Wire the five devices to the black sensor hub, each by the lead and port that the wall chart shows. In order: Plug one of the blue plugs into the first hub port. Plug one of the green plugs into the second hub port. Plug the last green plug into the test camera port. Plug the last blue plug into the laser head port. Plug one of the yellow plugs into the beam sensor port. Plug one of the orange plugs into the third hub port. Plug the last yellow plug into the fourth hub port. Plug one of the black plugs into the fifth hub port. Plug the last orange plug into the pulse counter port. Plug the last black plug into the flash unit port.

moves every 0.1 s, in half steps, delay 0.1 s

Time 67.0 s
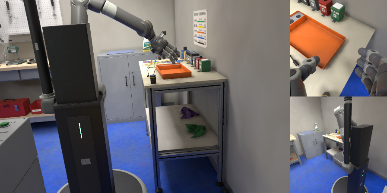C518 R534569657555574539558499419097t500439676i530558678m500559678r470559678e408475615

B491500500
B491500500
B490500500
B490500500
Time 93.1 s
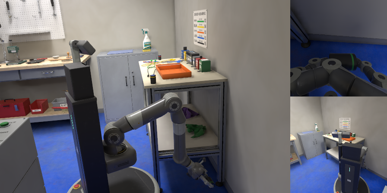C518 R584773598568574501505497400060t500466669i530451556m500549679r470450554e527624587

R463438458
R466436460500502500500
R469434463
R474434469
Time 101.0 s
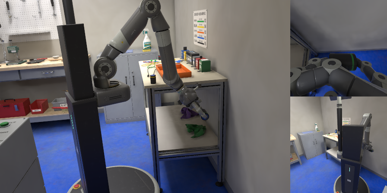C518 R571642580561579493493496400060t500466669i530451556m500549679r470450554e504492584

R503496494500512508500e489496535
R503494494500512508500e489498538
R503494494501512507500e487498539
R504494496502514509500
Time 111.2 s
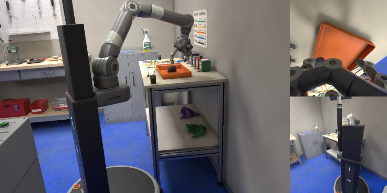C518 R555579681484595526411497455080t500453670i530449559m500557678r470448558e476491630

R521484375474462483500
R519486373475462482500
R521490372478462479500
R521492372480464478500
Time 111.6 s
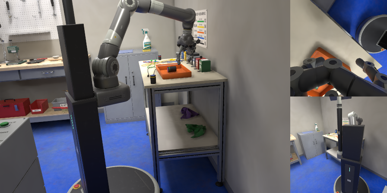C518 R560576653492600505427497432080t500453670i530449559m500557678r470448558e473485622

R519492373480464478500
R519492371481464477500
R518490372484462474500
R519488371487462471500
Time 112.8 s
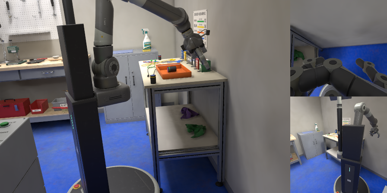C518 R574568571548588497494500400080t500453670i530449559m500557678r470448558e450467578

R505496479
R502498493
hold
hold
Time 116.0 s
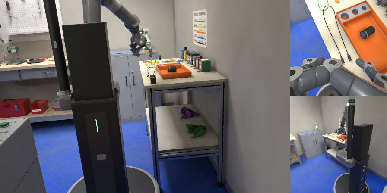C518 R486568706520586546591500459080t500453670i530449559m500557678r470448558e429467596

B500500570
B500500566
B500500562
R501500499 B500500558
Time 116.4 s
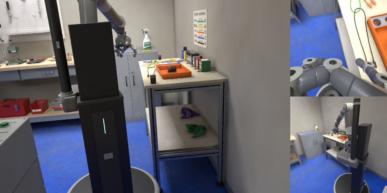C518 R456568716510586549598500480080t500453670i530449559m500557678r470448558e424467596

B500500554
B500500548
B500500542
B500500537
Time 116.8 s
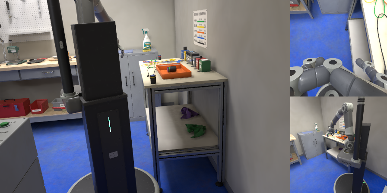C518 R432568719502586550600500496080t500453670i530449559m500557678r470448558e419467595

B500500531
R503500500 B500500525
B500500519
B500500513
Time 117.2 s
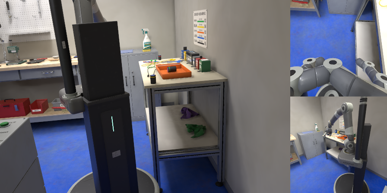C518 R419568719497586550600500505080t500453670i530449559m500557678r470448558e417467594

R500498500500502500500
B503500498
B512500488
B524499476
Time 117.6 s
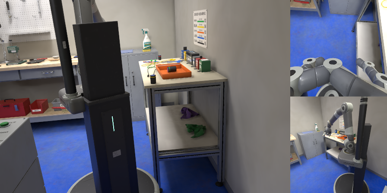C518 R417567720497586550600500505080t500453670i530449559m500557678r470448558e416467594

R501504504 B536499465
B545498458
B553498450
B559497444
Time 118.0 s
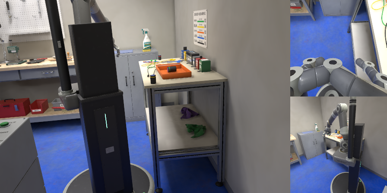C518 R426568735503586550600500493080t500453670i530449559m500557678r470448558e411467608

B562496440
B563496440
B562497443
B558497446
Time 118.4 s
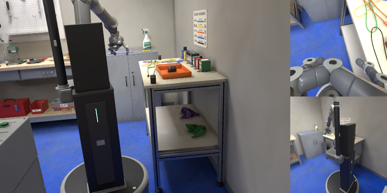C518 R445568757512586549597500475080t500453670i530449559m500557678r470448558e407467635

B552497450
B544498458
B533498469
B522499479
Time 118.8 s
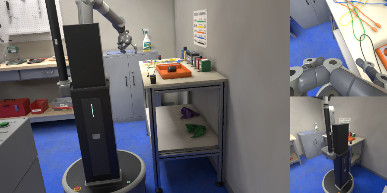C518 R461568772519587546592500461080t500453670i530449559m500557678r470448558e406467658

B511499491
R497498500 B505499498
B508499499
R500500500 B515499499
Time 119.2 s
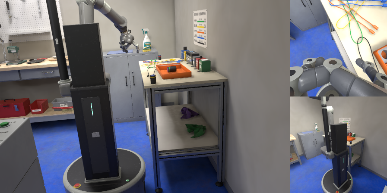C518 R464567775521586546591500459080t500453670i530449559m500557678r470448558e406467664

B523499501
B530500503
B537500504
B543500502
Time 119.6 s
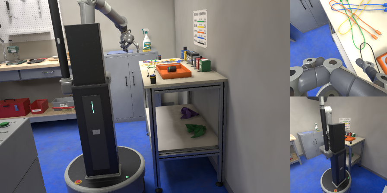C518 R464567786521586546591500459080t500453670i530449559m500557678r470448558e406467674

B549500502
B554500503
B559500503
B562500502
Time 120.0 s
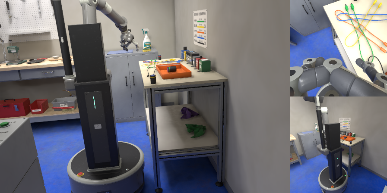C518 R463567809521586546591500459080t500453670i530449559m500557678r470448558e405467695

B565500502
B568500502
B569500502
B570501502
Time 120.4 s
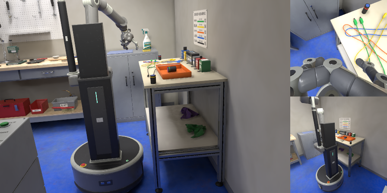C518 R461568839521586546591500459080t500453670i530449559m500557678r470448558e403467724

B569501502
B568500500
B566500499
B564501501
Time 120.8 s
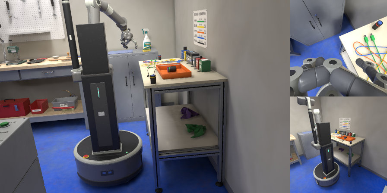C518 R458568869521586546591500459080t500453670i530449559m500557678r470448558e400467755

B560501501
B556500499
B551500498
B546500500
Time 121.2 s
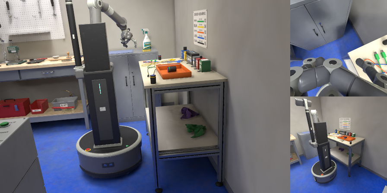C518 R456568896521586546591500459080t500453670i530449559m500557678r470448558e398467782

B540500500
B534500500
B527500500
B519500500
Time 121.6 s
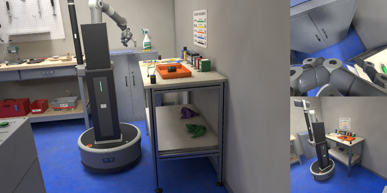C518 R455568913521587546591500459080t500453670i530449559m500557678r470448558e397467801

B511500500
B505500499
B501500495
B499500488
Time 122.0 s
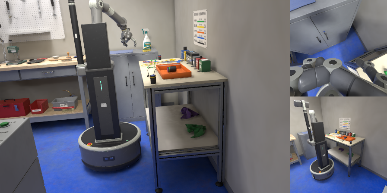C518 R454568917521586546591500459080t500453670i530449559m500557678r470448558e397467807

B499500480
B500500472
R501500499 B500500464
B500500457
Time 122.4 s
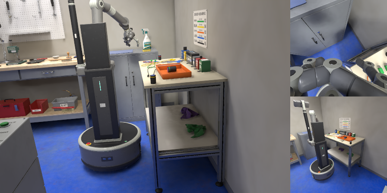C518 R464568913524586544588500453080t500453670i530449559m500557678r470448558e398467806

B500500451
B500500446
B500500440
R501500499 B500500435
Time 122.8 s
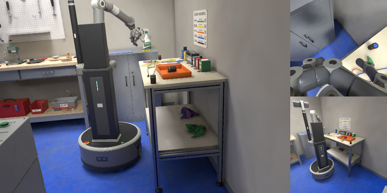C518 R484568900530586540580500440080t500453670i530449559m500557678r470448558e402467805

B500500430
B500500426
B500500424
B500500422
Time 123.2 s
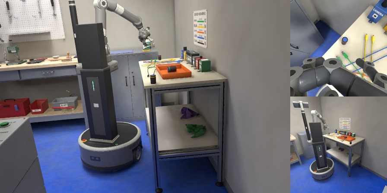C518 R508568877538586532564500423080t500453670i530449559m500557678r470448558e407467803

B500500420
B499500419
R501500499 B499500420
B500500421
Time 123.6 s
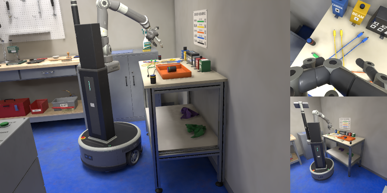C518 R528568845545586522543500410080t500453670i530449559m500557678r470448558e412467799

B500500422
B500500424
B500500429
B500500432
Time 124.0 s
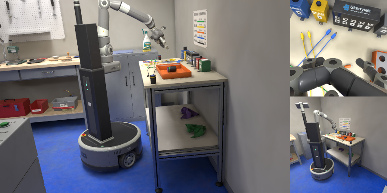C518 R540568812549586511521500402080t500453670i530449559m500557678r470448558e416467794

R500500503 B500500437
B500500443
B500500448
B500500454
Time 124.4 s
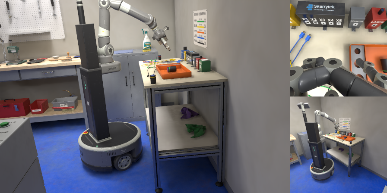C518 R543568784550586501502500400080t500453670i530449559m500557678r470448558e418467790

B500500462
B500500469
R500500503 B500500476
B500500484
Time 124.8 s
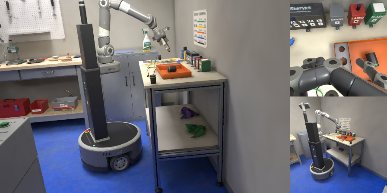C518 R542568767550586495491500400080t500453670i530449559m500557678r470448558e419467787

B500500492
hold
hold
Rt500496501m500498500
Rt500517498m500484500
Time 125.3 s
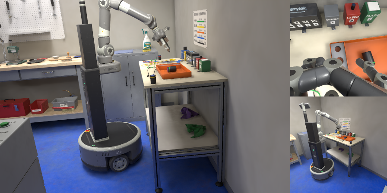C518 R542568764550586494488500401080t500453670i530449559m500556678r470448558e419467786

Rt500526497m500486501
Rt500526497m500487501
Rt500519497m500488500
Rm500487500
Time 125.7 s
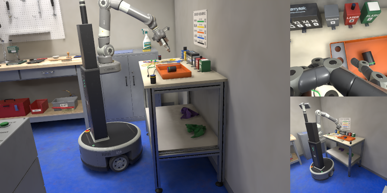C518 R542568764550586494488500401043t500475668i530449559m500541679r470448558e419467786

Rm500487500
Rm500487499
hold
hold
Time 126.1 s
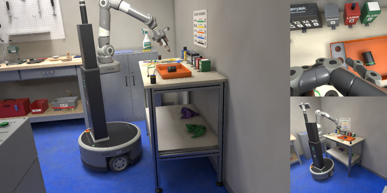C518 R542568764550586494488500401019t500483667i530449559m500526678r470448558e419467786

R503496524499504499500
R506494551496506498500
R511504574493510498500
R518518587492514497500
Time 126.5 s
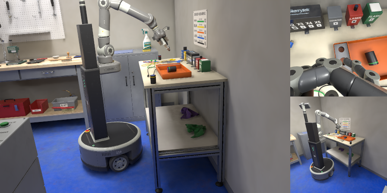C518 R543567771550586491485498401016t500483667i530449559m500523678r470448558e418467786

R523526599490518495500
R525530607487520495500
R525532613486522497500
R525532616486522497500
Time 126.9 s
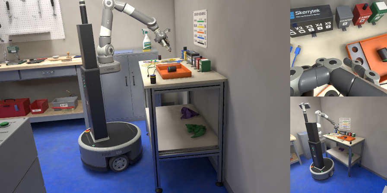C518 R548573793550583477471490405016t500483667i530449559m500523678r470448558e425469798

R525532616486522497500e534548634
R525532613486520497500
R528534613486520497500
R530536612487520498500
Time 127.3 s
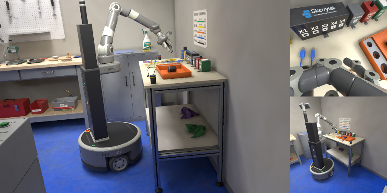C518 R554580819547579459456481412016t500483667i530449559m500522678r470448558e433479827

R529542593490516498500
R530552562494510500500
R527548529497504500500
R521538508
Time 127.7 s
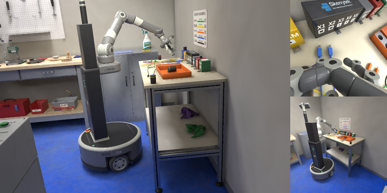C518 R560590836542575449446476420016t500483667i530449559m500522678r470448558e442497848

R513522499
R506508497
hold
hold
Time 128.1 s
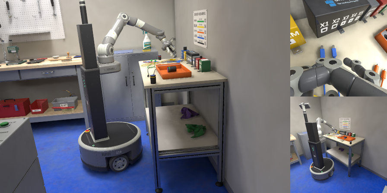C518 R562595837542575449446476419016t500483667i530449559m500522678r470448558e446501850

hold
R501508499
R503516497
R503524497
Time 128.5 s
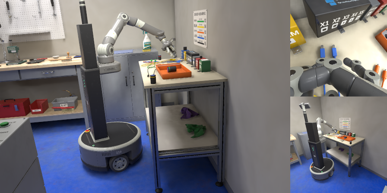C518 R563596837542575449446476419016t500483667i530449559m500522678r470448558e446501851

R503528497
R501526499
R501524499
R500522500
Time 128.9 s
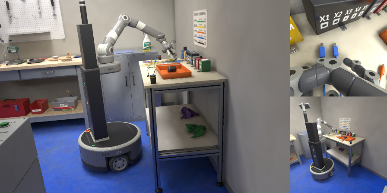C518 R563601836542575449446476419016t500483667i530449559m500522678r470448558e448504852

R500518500
R500512500
R501508499
R507504496
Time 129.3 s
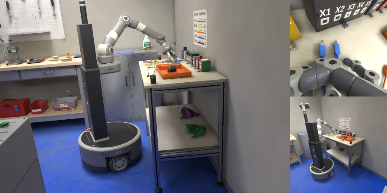C518 R563605836543575449446476419016t500483667i530449559m500522678r470448558e449506853

R513500493
R514500492
R513502493
R514500495
